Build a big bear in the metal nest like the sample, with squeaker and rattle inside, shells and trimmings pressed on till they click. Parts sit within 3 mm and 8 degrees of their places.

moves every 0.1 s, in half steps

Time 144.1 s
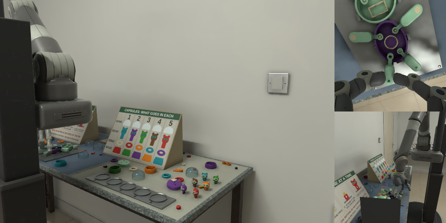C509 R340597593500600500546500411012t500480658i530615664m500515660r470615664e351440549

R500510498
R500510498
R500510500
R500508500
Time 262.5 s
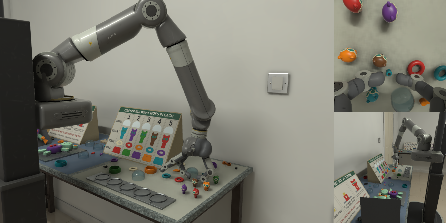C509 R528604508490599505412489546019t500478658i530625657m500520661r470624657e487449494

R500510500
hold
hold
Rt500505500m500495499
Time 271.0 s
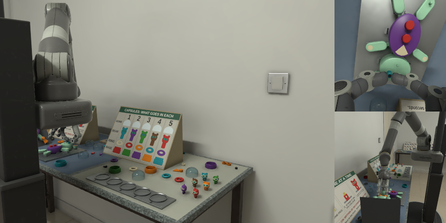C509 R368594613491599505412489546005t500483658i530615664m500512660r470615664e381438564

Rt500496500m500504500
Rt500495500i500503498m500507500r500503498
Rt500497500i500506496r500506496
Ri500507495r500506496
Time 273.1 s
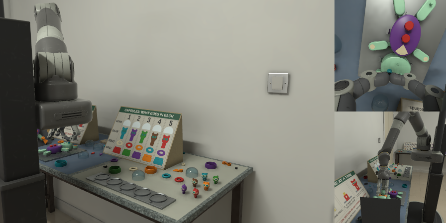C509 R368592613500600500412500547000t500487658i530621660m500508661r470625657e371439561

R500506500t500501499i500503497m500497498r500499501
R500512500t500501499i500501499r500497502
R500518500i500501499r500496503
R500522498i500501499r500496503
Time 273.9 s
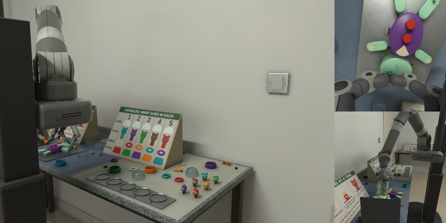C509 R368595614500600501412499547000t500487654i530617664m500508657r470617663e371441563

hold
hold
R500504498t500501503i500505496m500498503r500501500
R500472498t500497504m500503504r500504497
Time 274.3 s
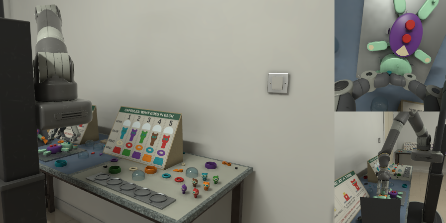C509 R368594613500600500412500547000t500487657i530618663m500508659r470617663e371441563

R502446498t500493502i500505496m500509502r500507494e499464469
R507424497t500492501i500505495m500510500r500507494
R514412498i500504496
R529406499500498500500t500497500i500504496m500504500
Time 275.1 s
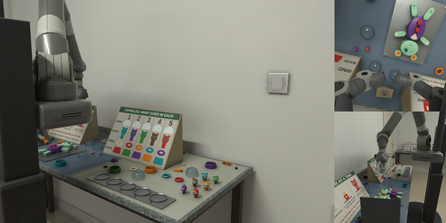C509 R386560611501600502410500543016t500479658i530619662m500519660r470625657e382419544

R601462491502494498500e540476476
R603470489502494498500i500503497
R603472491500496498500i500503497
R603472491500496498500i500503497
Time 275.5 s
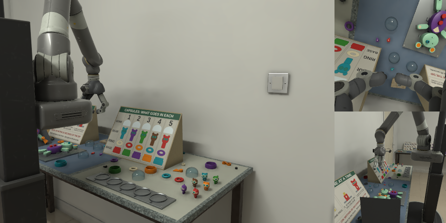C509 R409553610501600504408500539016t500479658i530617664m500519660r470625657e393414539

R603472491502494498500
R603474491502494498500i500505496
R605474493502496498500
R605474493502496498500i500506495
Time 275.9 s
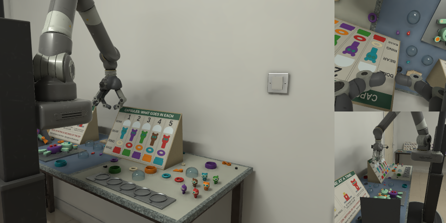C509 R430548608501600506407499536016t500479658i530619662m500519660r470625657e403412536

R603476491502496498500i500505496e531498497
R605476491502496498500i500504496
R603474493500496498500i500503497
R605476493500496498500
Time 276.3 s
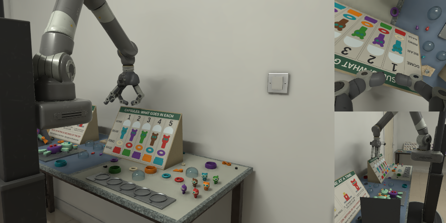C509 R456541606502600507405499532016t500479658i530624658m500519660r470625657e411412536

R605476493502496498500
R605476493502496498500
R605476493502496498500
R603478493502496498500
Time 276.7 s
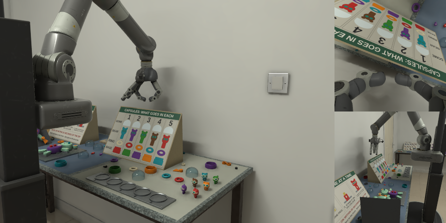C509 R479536605502600509404499529016t500479658i530624657m500519660r470625657e420414537

R605480493502496498500e540518515
R605484493502496498500e542524517
R604500495502496498500
R602518495502496498500
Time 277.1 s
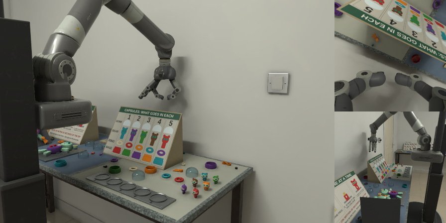C509 R503534604502599510403499525016t500479658i530624657m500519660r470625657e431419541

R590546495502496498500
R576570497
R559586498502498498500
R545596497
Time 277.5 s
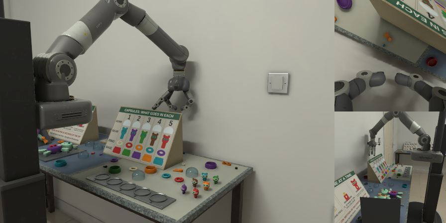C509 R517548603502599511403499523016t500479658i530624657m500519660r470625657e445431547

R531602497503498496500e540552527
R520600499e532550526
R512582500e527542519
R506564499e520532514
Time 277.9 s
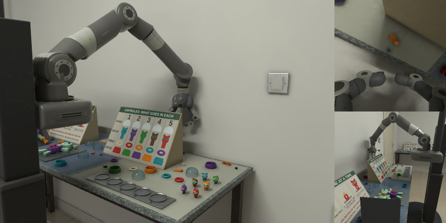C509 R523570603502599511403500522016t500479658i530624657m500519660r470625657e454442552

R502554500
R502550500
R502546500
R502540500
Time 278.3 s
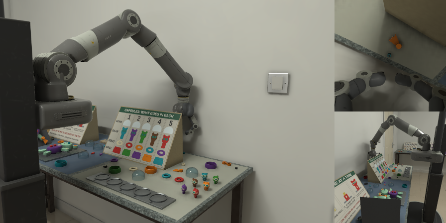C509 R524581603503599511403500522016t500479658i530624657m500519660r470625657e458448554

R500536500
R500536500
R500536500
R500536500
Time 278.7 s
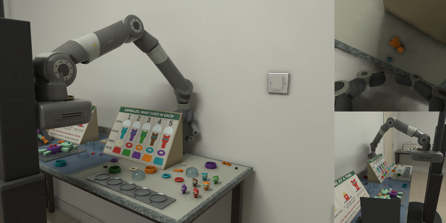C509 R524589603503599512403500522016t500479658i530624657m500519660r470625657e460453555

R500526498
R502516498
hold
hold
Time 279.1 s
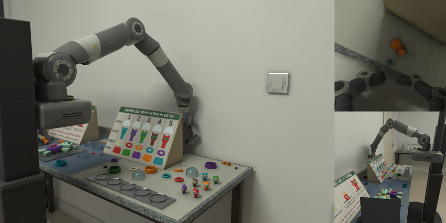C509 R524593603503599512403500522016t500479658i530624657m500519660r470625657e462456556

hold
hold
R500514500504500503500
R500530502505498505500
R502540502505498505500
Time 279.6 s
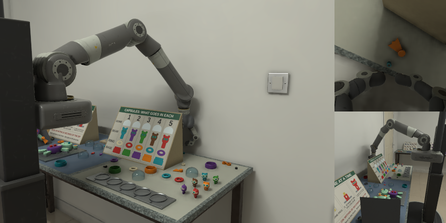C509 R524595603502599513402499522016t500479658i530624657m500519660r470625657e464458555

R504542501505500505500e536530482
R500536502506500503500e529526487
R500528498
R500518500
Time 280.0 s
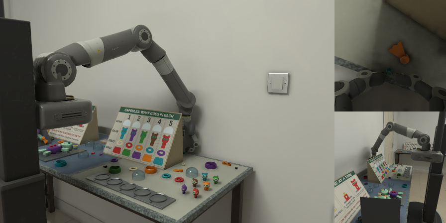C509 R525603603498599516402495522016t500479658i530624657m500519660r470625657e469464553

R500510502
R500504500
hold
hold
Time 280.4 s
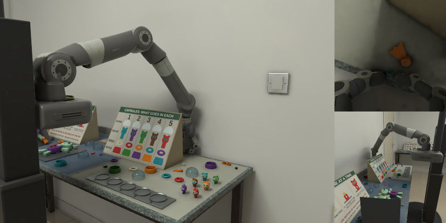C509 R525605603499599517402495522016t500479658i530624657m500519660r470625657e470465553

Rt500504500m500496500
Rt500505500m500495500
hold
Rt500504500m500495500
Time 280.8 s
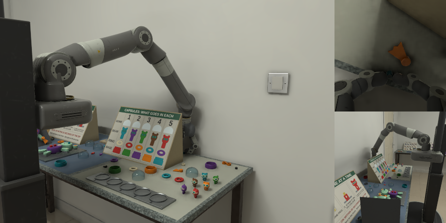C509 R525605603499599517402495522007t500483658i530624657m500514660r470625657e470465553

Rt500503500m500495500
Rt500503500m500495500
Rt500500499i500499501m500498499r500499501
Ri500496504r500496503
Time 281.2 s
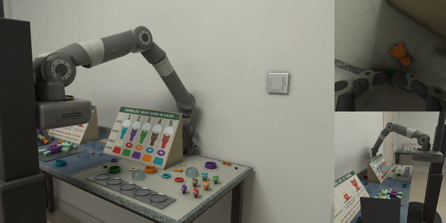C509 R525605603499599517402495522005t500484658i530624657m500512660r470624657e470465553

Ri500494505r500495504
R500498500i500495504m500499499r500495504
R500496500r500496504
R500494500t500502499i500497502m500498499r500496503
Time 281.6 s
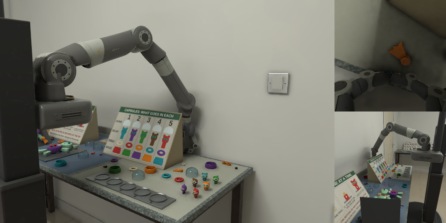C509 R525605603499599517402495522005t500484658i530618662m500512660r470619662e470465553

R500492500
R500486500
R498480500
R498476500
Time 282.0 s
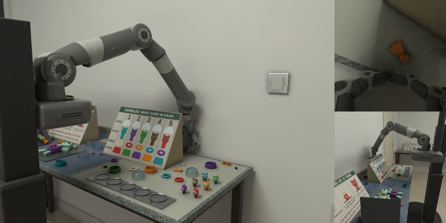C509 R524601603499599517402495522005t500484658i530616664m500512660r470616664e469462552

R500476500
R502480500
R500486500
hold
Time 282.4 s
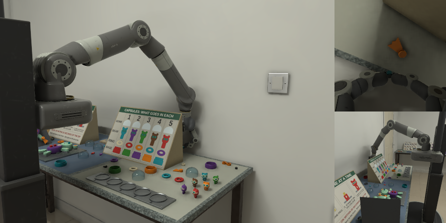C509 R524597603499599517402495522005t500484658i530616664m500512660r470616664e468459552

R500498500
hold
hold
R500486500
R500472500
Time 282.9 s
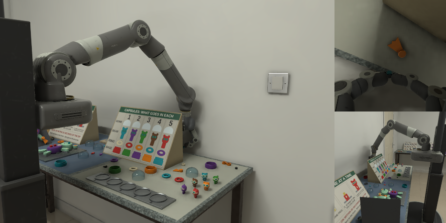C509 R525596603499599517402495521005t500484658i530616664m500512660r470616664e468458551

R500464500
R498466500
R500466500
R500464500
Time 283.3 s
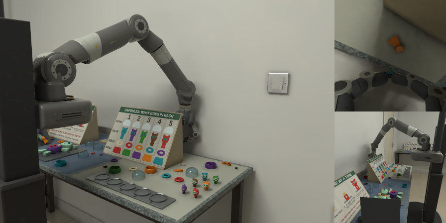C509 R524588603499599517402495522005t500484658i530616664m500512660r470616664e466453550

R498456500
R496450497e480470497
R498446498500500502500
R498442500
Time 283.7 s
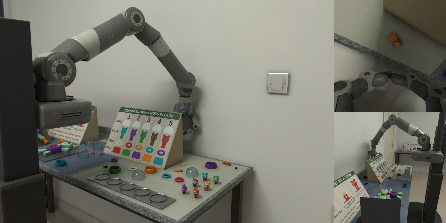C509 R524577603499599517402495521005t500484658i530616664m500512660r470616664e462446548

R494424499
R489402496
R483392495
R479394492e455444478
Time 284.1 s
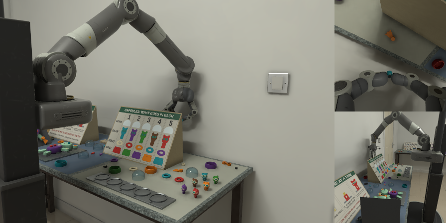C509 R521557602499598517402495521005t500484658i530616664m500512660r470616664e455435543

R473398491
R461404489
R444414484
R426430481
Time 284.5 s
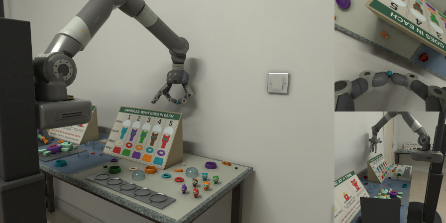C509 R513536599499598517402495522005t500484658i530616664m500512660r470616664e443421536

R410464479
R398496481
R395516482
R397524487
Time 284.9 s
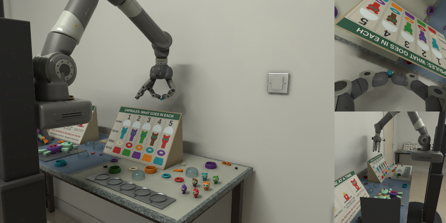C509 R491533595499598517402495521005t500484658i530616664m500512660r470616664e430412527

R396526489
R396526493
R395524496
R395524498
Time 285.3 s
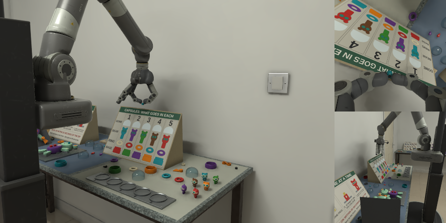C509 R468539593499599517402495522005t500484658i530616664m500512660r470616664e421407522

R394524500498494500500e463492494
R396524505500488500500e466494498
R395524509500482502500
R397524511500478502500
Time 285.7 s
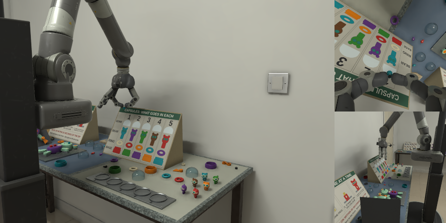C509 R444544594498599516401495513005t500484658i530616664m500512660r470616664e414406521

R398524515500476502500
R398524517500476502500
R397524519500478500500
R397522521500478500500
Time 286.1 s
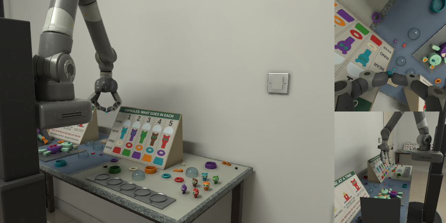C509 R424549597495599515400495498005t500484658i530616664m500512660r470616664e409407524

R398522525500476502500
R400522528502476502500
R400522530502478502500
R401522532500478500500
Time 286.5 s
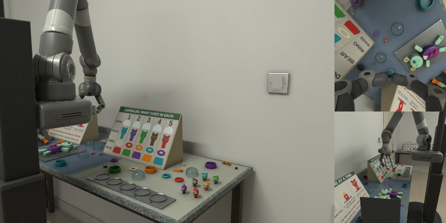C509 R401554603492599514402495480005t500484658i530616664m500512660r470616664e404409532

R403528532500478500500e464524545
R405536535502480502500e461530548
R411546534502482502500e466536557
R419558533502482500500
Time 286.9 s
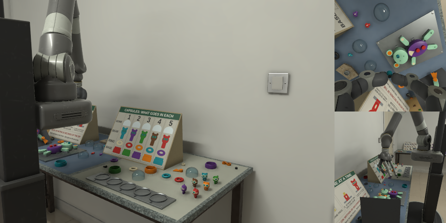C509 R379561610490599513407495465005t500484658i530616664m500512660r470616664e396416543

R432574529502484500500
R445584523502488502500
R465580514502494502500
R483570507502496500500
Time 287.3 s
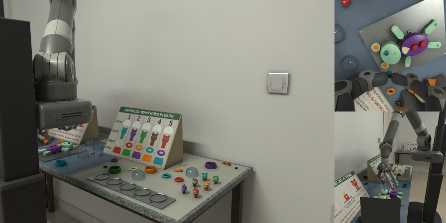C509 R364580616488599511411495455005t500484658i530616664m500512660r470616664e389429558

R493556505
R500542502
R502528500
R502514500
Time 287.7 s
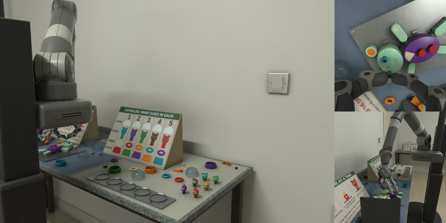C509 R363590617488599512412495454005t500484658i530616664m500512660r470616664e388436564

R500506498
hold
hold
hold
R502500500
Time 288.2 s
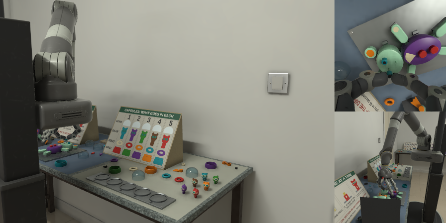C509 R363591617488599512412495454005t500484658i530616664m500512660r470616664e388436565

R502504500
R502506500
R500508500
R500510498
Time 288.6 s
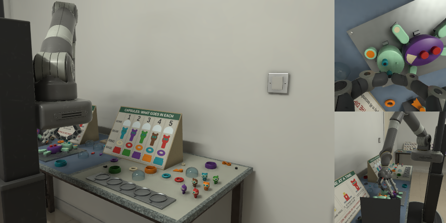C509 R363593617488599512412495454005t500484658i530616664m500512660r470616664e388437565

R500510498
R500506500
R500504500
hold
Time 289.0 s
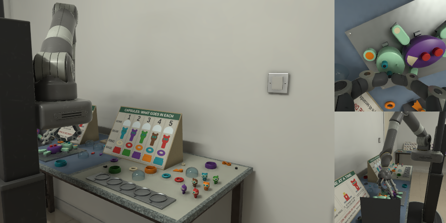C509 R363594617488599512412495454005t500484658i530616664m500512660r470616664e388438566

hold
R500500500
hold
Rt500501500
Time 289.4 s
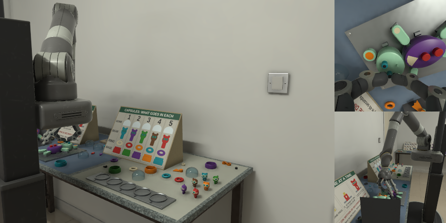C509 R363594617488599512412495454005t500484658i530616664m500512660r470616664e388438566

Rm500499500
Rt500499500m500501500
Rt500498500m500502500
Rt500496500m500504500
Ri500504497m500505500r500504497
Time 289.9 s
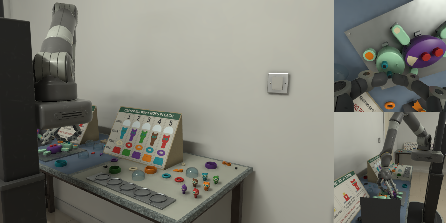C509 R363594617488599512412495454008t500482658i530616664m500514660r470616664e388438566

Ri500506495r500506495
Ri500507495r500507495
Ri500505496r500505496
R500492500
